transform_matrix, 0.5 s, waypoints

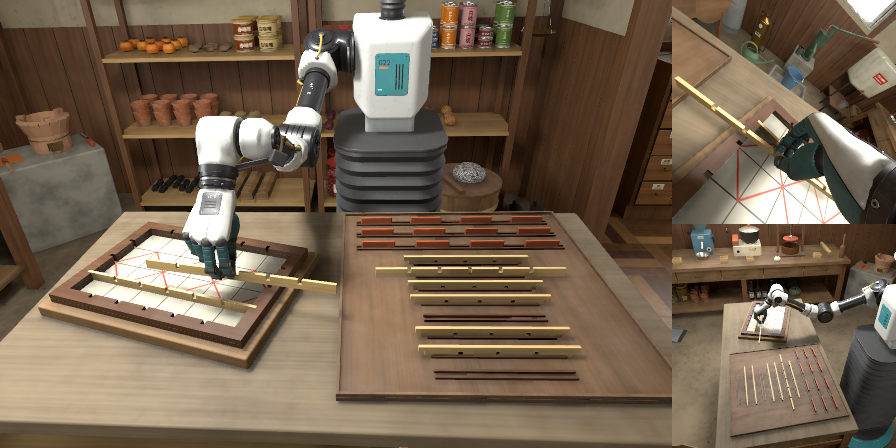R 697 -298 75, -4 2 -100, 100 -7 -4, 1, tips 15 39 124, 20 55 124, 4 54 123, -9 38 59, -21 38 55. Base. Camera 1333 -60 531, -86 -7 -50, -7 100 -3
matrix: 0.074 0.997 -0.036 0.697 0.997 -0.073 0.023 -0.298 0.020 -0.037 -0.999 0.075; gripper: 0.001; thumb: 0.015 0.039 0.124; index: 0.020 0.055 0.124; middle: 0.004 0.054 0.123; ring: -0.009 0.038 0.059; little: -0.021 0.038 0.055
base: 0.000 0.000 0.000

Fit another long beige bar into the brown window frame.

matrix: 0.074 0.997 -0.036 0.697 0.997 -0.073 0.021 -0.297 0.019 -0.038 -0.999 0.075; gripper: 0.000; thumb: 0.016 0.058 0.117; index: 0.020 0.046 0.121; middle: 0.005 0.047 0.119; ring: -0.010 0.038 0.059; little: -0.020 0.038 0.055
base: -0.004 -0.021 -0.136
